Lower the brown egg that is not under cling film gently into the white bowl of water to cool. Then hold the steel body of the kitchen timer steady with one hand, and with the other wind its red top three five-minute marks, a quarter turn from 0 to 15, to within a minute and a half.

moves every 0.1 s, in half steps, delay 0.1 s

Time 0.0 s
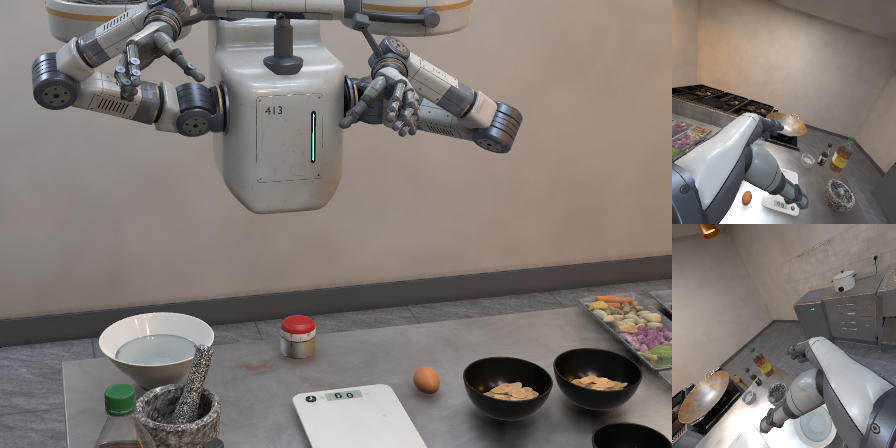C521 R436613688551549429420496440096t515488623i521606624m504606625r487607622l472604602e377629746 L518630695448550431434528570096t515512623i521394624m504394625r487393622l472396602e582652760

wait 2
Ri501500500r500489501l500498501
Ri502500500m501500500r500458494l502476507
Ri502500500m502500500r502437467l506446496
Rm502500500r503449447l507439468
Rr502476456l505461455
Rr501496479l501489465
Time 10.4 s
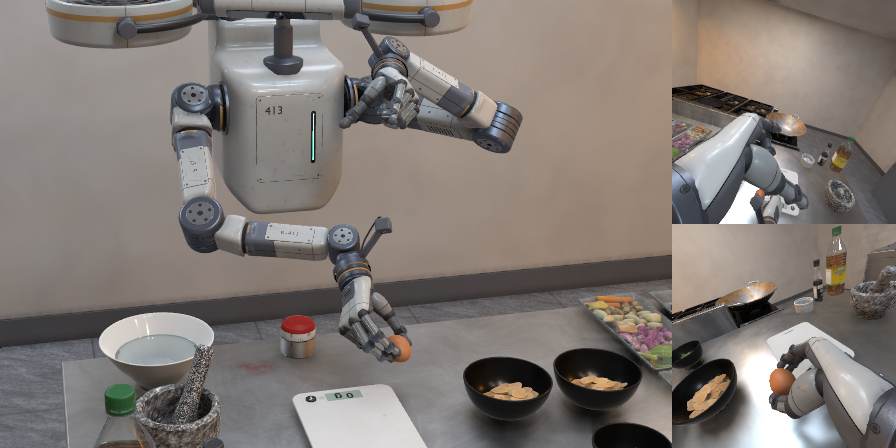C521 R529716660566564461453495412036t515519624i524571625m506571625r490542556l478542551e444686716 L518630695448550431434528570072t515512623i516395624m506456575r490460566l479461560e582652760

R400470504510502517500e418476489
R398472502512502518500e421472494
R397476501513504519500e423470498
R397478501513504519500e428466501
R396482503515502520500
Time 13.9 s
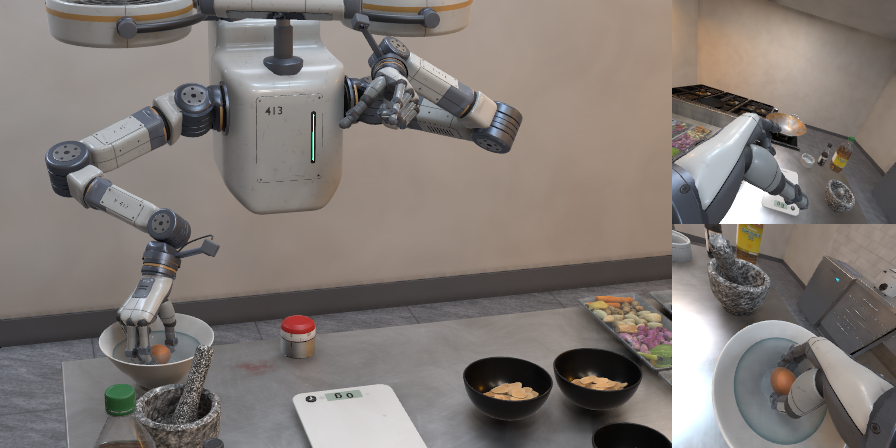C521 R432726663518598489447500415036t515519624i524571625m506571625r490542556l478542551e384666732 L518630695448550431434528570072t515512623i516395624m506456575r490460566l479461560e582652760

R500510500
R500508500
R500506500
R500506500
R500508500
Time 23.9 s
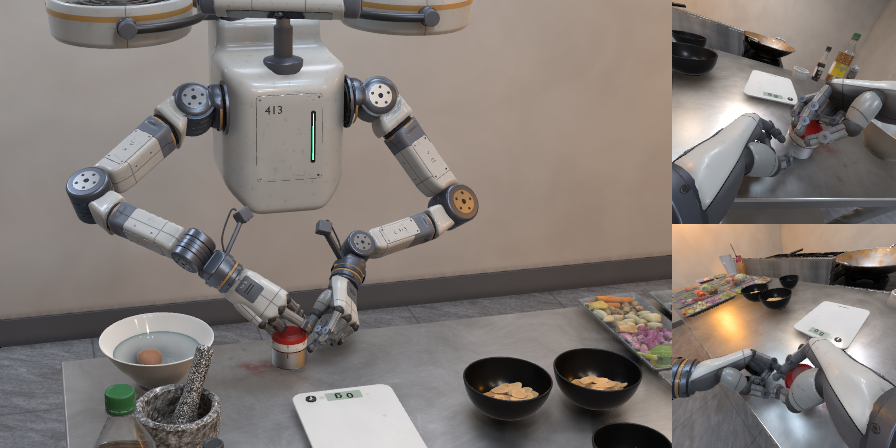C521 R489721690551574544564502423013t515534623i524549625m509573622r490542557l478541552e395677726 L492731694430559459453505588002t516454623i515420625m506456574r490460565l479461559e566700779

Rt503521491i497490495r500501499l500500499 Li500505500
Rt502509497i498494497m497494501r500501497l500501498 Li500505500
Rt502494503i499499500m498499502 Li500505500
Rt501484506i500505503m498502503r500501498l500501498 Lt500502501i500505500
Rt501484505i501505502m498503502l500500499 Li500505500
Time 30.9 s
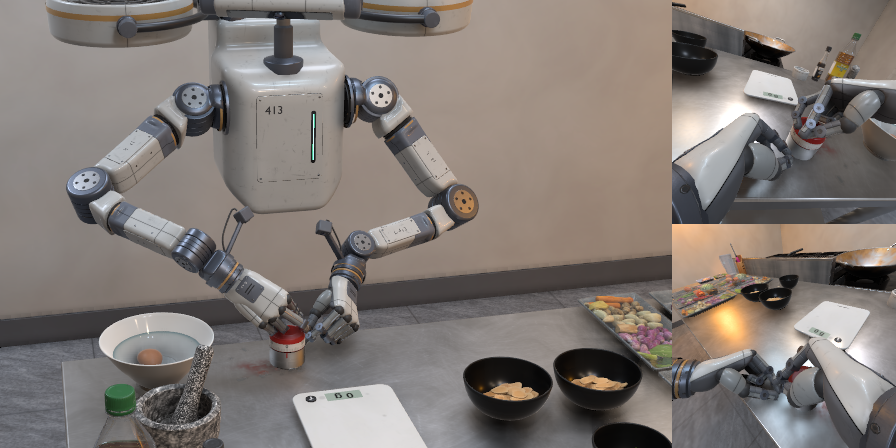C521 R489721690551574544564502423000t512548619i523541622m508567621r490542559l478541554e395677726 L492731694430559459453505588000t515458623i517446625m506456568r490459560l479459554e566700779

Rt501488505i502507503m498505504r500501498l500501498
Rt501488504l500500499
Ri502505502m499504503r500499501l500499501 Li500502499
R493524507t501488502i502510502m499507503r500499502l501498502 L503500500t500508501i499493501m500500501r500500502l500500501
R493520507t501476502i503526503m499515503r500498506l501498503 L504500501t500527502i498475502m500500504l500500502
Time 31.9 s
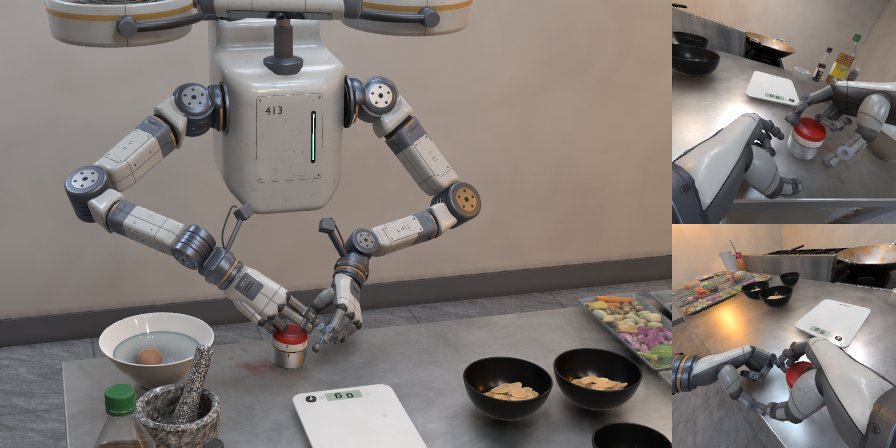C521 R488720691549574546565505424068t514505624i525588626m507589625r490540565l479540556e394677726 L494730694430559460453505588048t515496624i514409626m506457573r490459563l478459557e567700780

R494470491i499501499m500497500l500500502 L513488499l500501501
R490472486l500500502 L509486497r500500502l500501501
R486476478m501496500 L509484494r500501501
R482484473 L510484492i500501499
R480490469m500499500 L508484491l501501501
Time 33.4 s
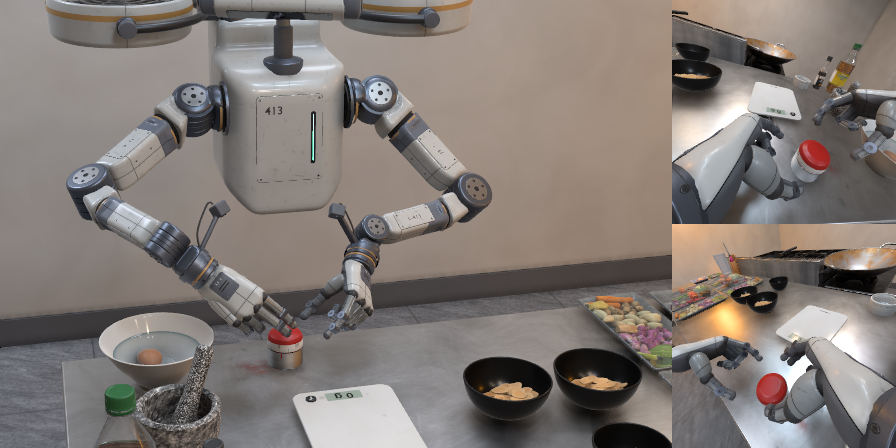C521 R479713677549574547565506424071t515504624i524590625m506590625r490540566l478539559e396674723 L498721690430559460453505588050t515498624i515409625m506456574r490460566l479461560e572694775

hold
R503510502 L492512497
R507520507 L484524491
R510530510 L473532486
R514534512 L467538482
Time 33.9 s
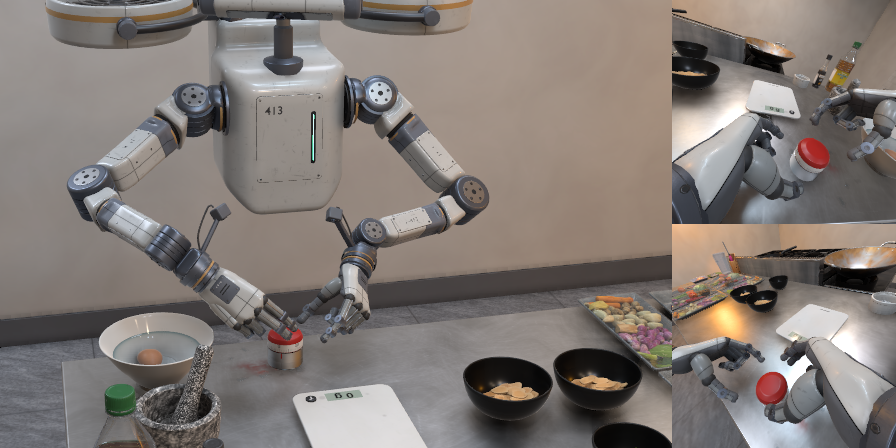C521 R480716678549574547564506424071t515504624i524590625m506590625r490540566l478539559e396676724 L496724688430559460453505588050t515498624i515409625m506456574r490460566l479461560e568697774

R512530511 L467532482
R509526511t500506500i500494500m500495500e502504501 L471522485t500494500i500507500
R507520507 L476514488
R507516505t500506500i500494500m500495500 L481510489t500494500i500508500
R503510502t500505500i500494500m500495500 Lt500495500i500506500
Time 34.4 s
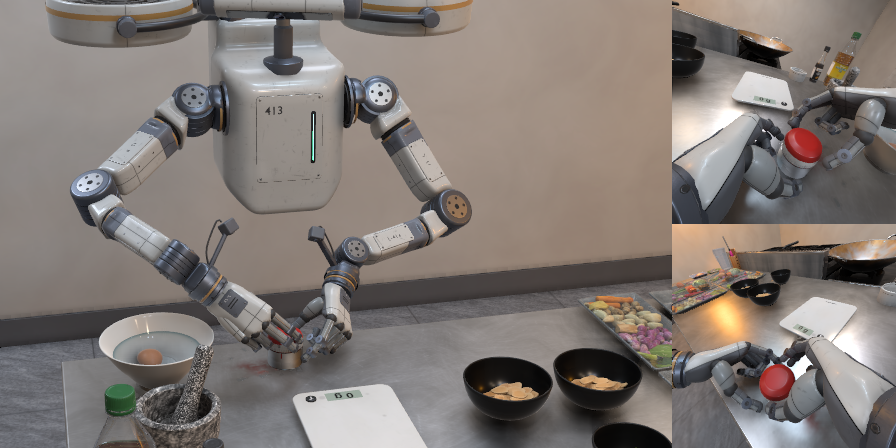C521 R482723680549574546565506424061t515509624i524585625m506586625r490540566l478539559e397678724 L488731684430559460453505588042t515493624i515416625m506456574r490460566l479461560e560701770

Rt500505500i500495500m500495500 L497502498t500495500i500502500
Rt499500500i500499500m500495500 Lt500495500
Rt500501500m500499500 Lt501500500i500502500
Rt500513500i499494500m500495499r500500499l501500499 Lt501489499i501514499m500500499r500499499l500499499
Rt501526497i499487499m500489497r500500497l501500497 Lt502477497i503526496m500500497r500500497l501500497
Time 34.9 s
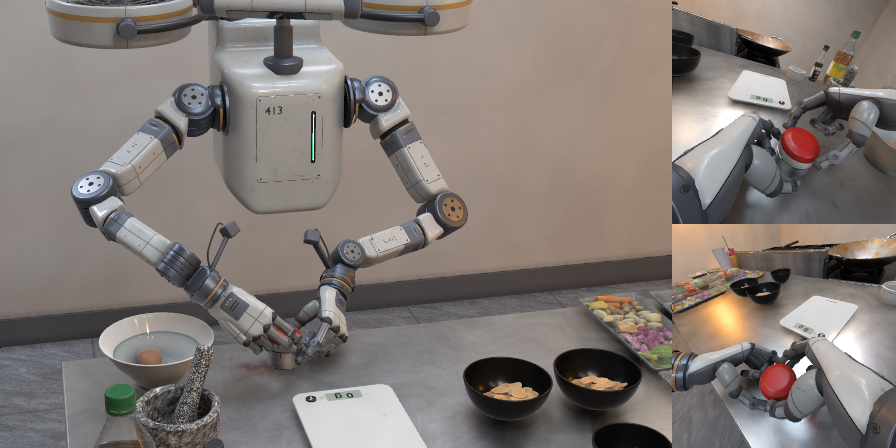C521 R482724680549574546564506424058t515509624i524582625m506582626r490540566l478539559e398678724 L487731683430559459453505588037t515489624i515417625m506456574r490460566l479461560e559702770

Rt502534493i499484498m500485496 Lt502468494i504532493l501500497
Rr500500497 Lm500500497r500500497l501500497
Rt502533492i498483497m500484496r500500497l500500498 Lt502467493i503532492m500500497r500500497l501500497
Rl500501498 Lm500500497r500500497
Rr500500497l501501498 Li503533492m500500497r500500497l500500498
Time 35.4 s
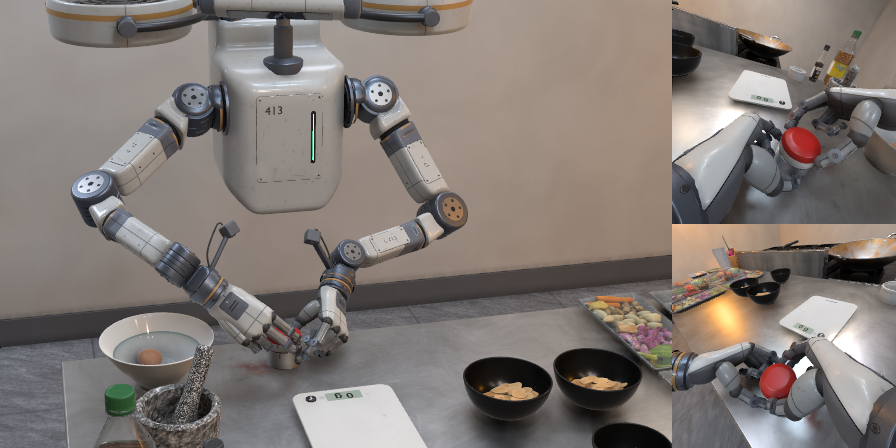C521 R482724680549574547564506424053t516512624i524580625m506581625r490540562l479540556e397678724 L487731683430559459453505588034t515487624i515420625m506456570r490460562l479461556e559701770

R500502503500510500500r500500497l500501498 Lm500500497r500499497l500500498
R500502503500522500500
R498502503500534500500t502533493r500501497l500500498 Lm500500497r500499498l500499498
R497504505500542500500
R497504508500544500500e471492524
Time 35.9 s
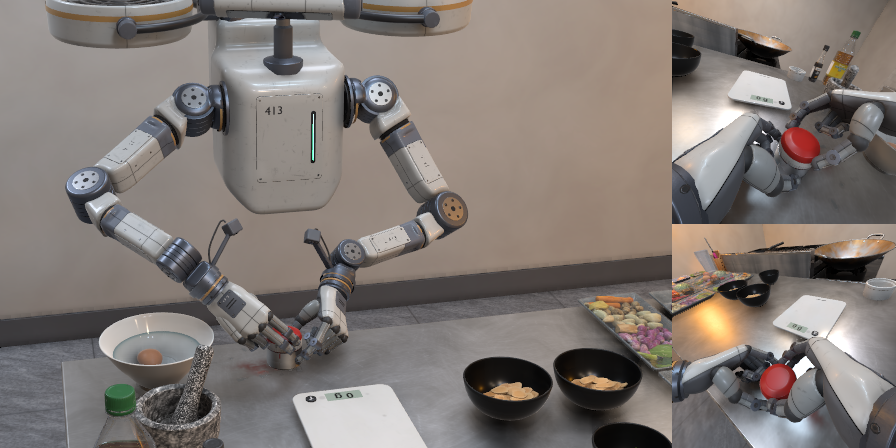C521 R482724681556574537549506413054t515512624i524580625m506581625r490541558l479541552e392675728 L487731683430559460453505588033t514487624i514420625m506456565r490459558l479460552e560701770

R497504508500544500500r499501499l500501499e479508527 Lm500499498r500499499l500499499
R499504509501544498500e489530534
R499504509501546498500e498548538
R499504509500550500500r500502499 Lr499499499l500499499
R500504507500552500500
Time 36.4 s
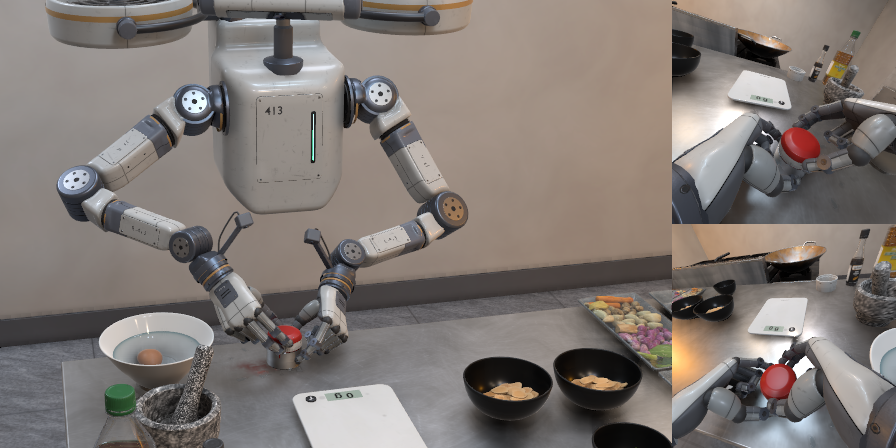C521 R482724682566574512511506401053t515512624i524580625m506581625r490542556l478542551e389683736 L487731683430559460453505588034t514487624i514421625m506455563r490458557l478459551e560702770

R500504507500552500500
R500504507500550500500
R501504506500550500500
R503504507500550500500
R503504507500550500500
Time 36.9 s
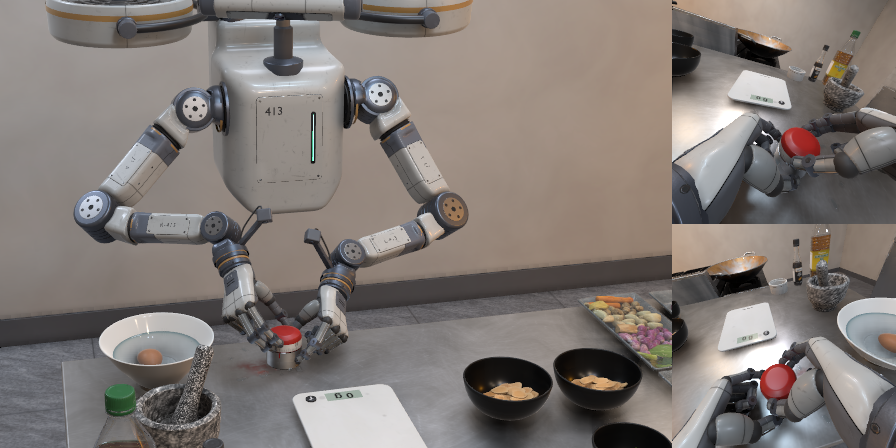C521 R482724683566574484470506405053t515512624i524580625m506581625r490543556l478542551e396695741 L487731683430559460453505588034t514487624i514421625m506455563r490458556l478458551e560702770

R503506507502550501500e569548509
R504506505502550501500
R504506505502550501500
R504506505502542501500
R502506504500532503500
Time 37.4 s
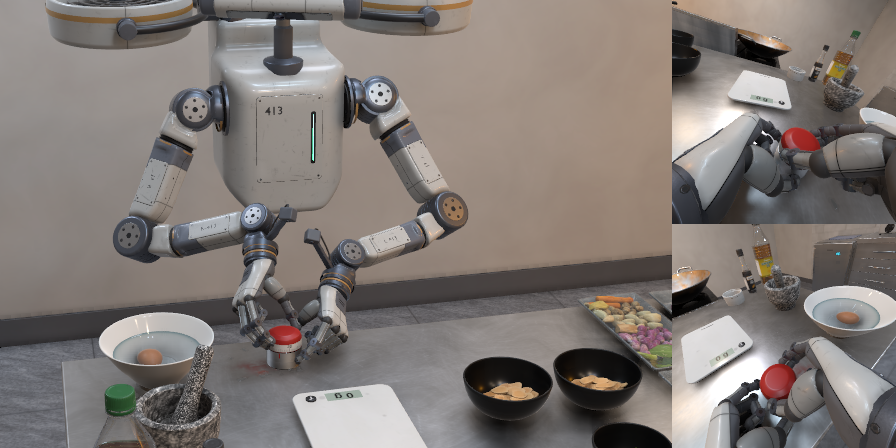C521 R483723683552573456431506428053t515512624i524580625m507581625r490543556l478542551e414707744 L487731683430559460453505588034t514487624i514421625m506455563r490458556l478458551e560701770

R503506502500520503500
hold
R500504500
hold
hold
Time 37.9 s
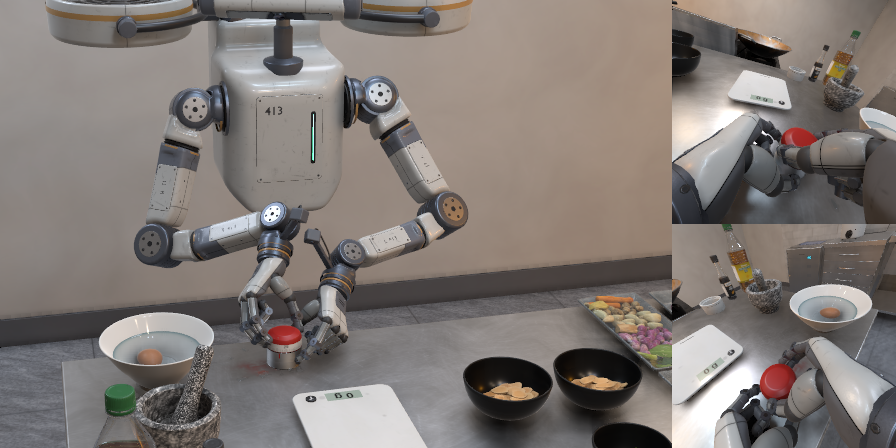C521 R483723683544573449421505439053t515512624i524580625m507581625r490543556l478542551e422710745 L487731683430559460453505588034t514487624i514421625m506455563r490458556l478458551e560702770

R500506500502496501500 L500502500
R499506502502490501500e482492497 L502502501
R500504503500484500500 L502500504
R500504503500476500500 L502500504
R500504503502476501500 L502500504
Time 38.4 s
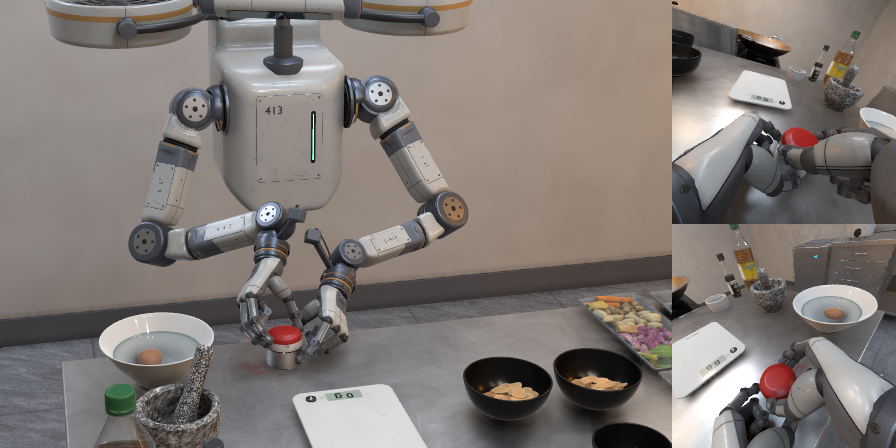C521 R483723684548573452425505434053t516512624i524580625m506581625r490543556l478542551e418709745 L487731684430559459453505588034t515487625i514421625m506455563r490458556l478458551e560701770

R500504503502480501500 L502500504t501468492r500499500
hold
hold
R502504501502498501500
hold
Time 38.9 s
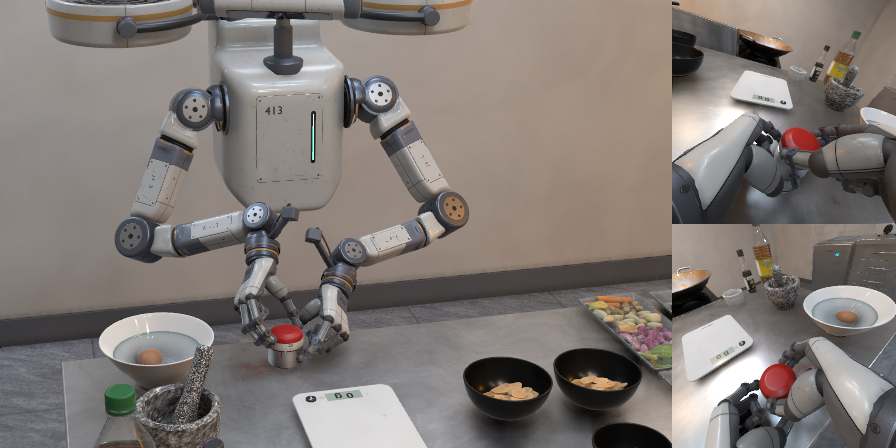C521 R483723684554574458434505425053t516512624i524580625m506581625r490543556l478542551e413707745 L488731684430559459453505588034t515487624i514421625m506455563r490457556l478458550e560702771

Rt501530494i499485498m499486497
R499504502t500514498i499493499m500494499
R497504500t500499500i500501500m500501500 Lt501471494i505529493
R493498500t500497500i500503500m500503500 L502502501t500487498i502514498
R489490502t500496500i500504500m500504500 L503500502t500501500i499500500
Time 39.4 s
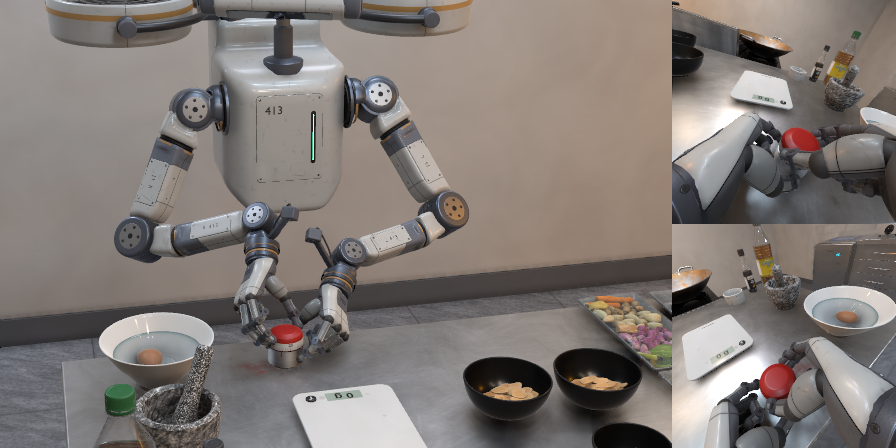C521 R483724684554574459435505424057t517510624i524581625m506582625r490543556l478542551e412707745 L488731684430559459453505588034t515487624i515421625m506455563r490457556l478458550e560702771

R482478502t499488499i500512500m500512500r500499502l500499501 L511496505t500503500i499498500
R476470503t499486499i500511500r500498506l500499503e477486491 L518492510t500504500i499496500
R469458505t499492500r500499504l500499503 L529482515t500512500i500487500m500501504r500501502l500501501e533480508
R461448504t499499500r500497504l501499506 L537472521t500512500i500487500m500502507r500500504l501502505
R455440505r500498504l500500503 L548458526i501491500m500501509r500501504l500502504
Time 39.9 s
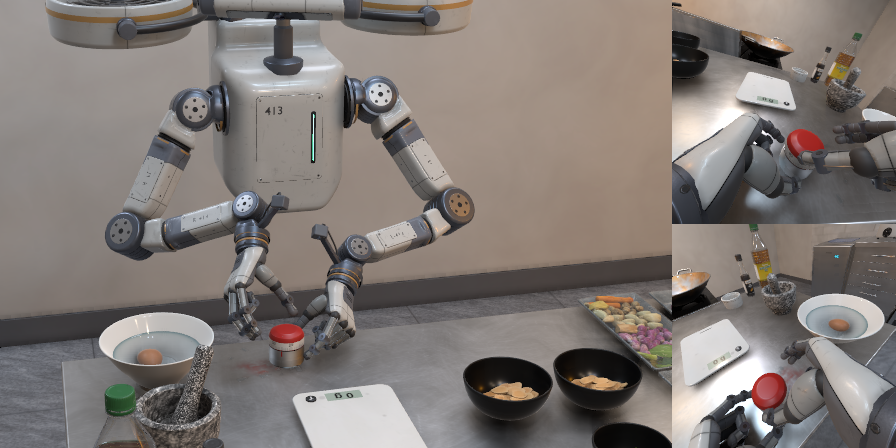C521 R478717685554574459435506424082t516497624i524593625m506594625r490541560l478541554e408704743 L491729687430559459453505588043t515493624i513415625m506456563r490457556l478458551e564699773

R454442507l500500503 L554446531t500503500r500502506l501501506
R459450506l500500502 L551448528i501499500m500499504
R471466504r500500502 L538460522t501499500m500500503r500500503l501500504
R483482503 L521476512t501499500m500500502r500500502
Rr500501501 Lr500500502
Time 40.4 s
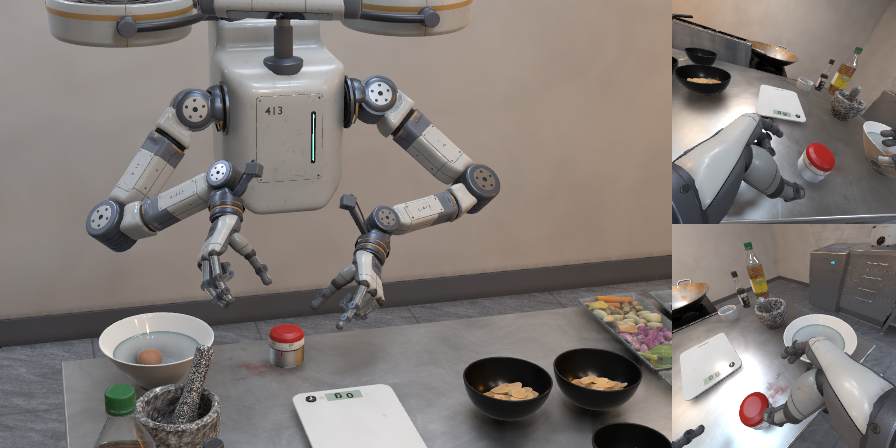C521 R466703687553574459435506424080t515499624i524594625m506594625r490539565l478540559e399698742 L505717694430559459453505588055t515501624i515406625m506457574r490459564l479461558e578689781

R498498499498500499500r500501501l501499501
hold
R500500500
hold
hold
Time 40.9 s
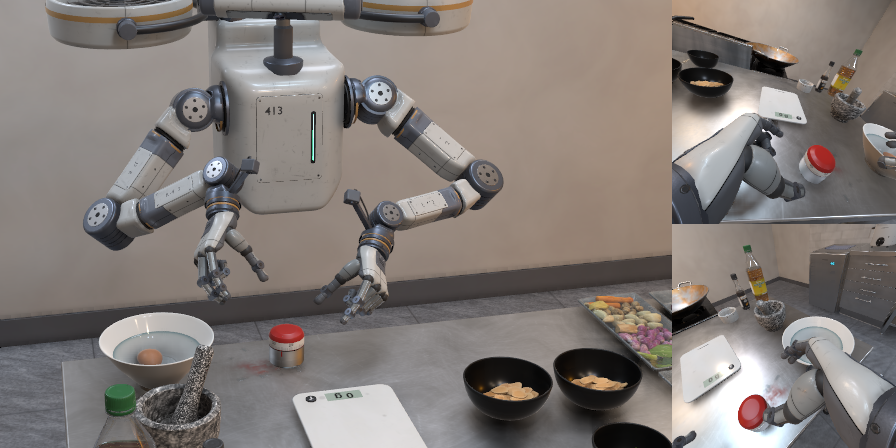C521 R466703687554574459435505424080t515499624i524594625m506594625r490540566l479539560e399698743 L505716694430559460453505588055t515501624i515406625m506457574r490459566l479461559e578689781

hold
hold
hold
hold
hold
